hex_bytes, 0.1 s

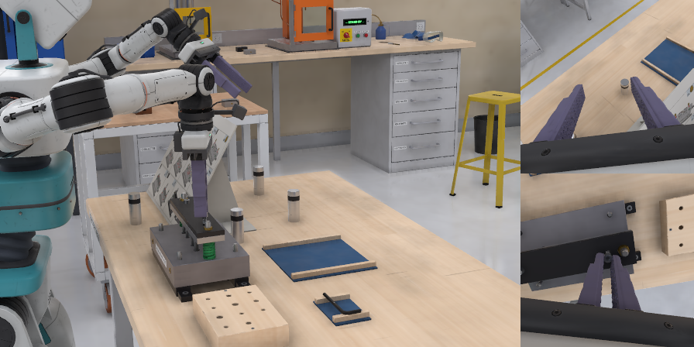R -131 478 1476, 0 100 0, -2 0 -100, 12. L -58 315 1951, 72 64 -26, -34 0 -94, 72. Base. Camera 636, -1 27 96, 100 3 0

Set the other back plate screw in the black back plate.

802806832800800800FFF80080080080080080070A800800800
